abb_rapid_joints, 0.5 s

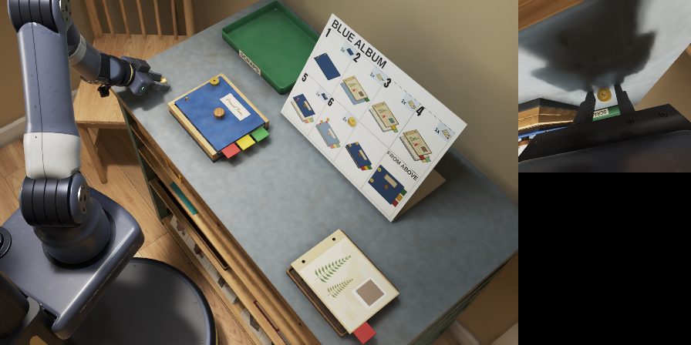R joints -31 49 101 -92 34 -43, 546 143 17, 65 -27 -71, 39 92 1, 38. Torso joints 518. Base. Camera -197 -645 1196, 45 29 -84, 52 -85 -1
MoveAbsJ [-30.7,49.5,101.2,-92.4,34.5,-43.2], vmax, fine, tool0;
g_MoveTo 37.7;
Set_torso [518.4];
Set_base [0.0,0.0,0.0];

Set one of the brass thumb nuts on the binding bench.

MoveAbsJ [-30.5,46.5,101.2,-87.4,34.3,-49.2], vmax, fine, tool0;
Set_base [-0.1,0.0,0.0];
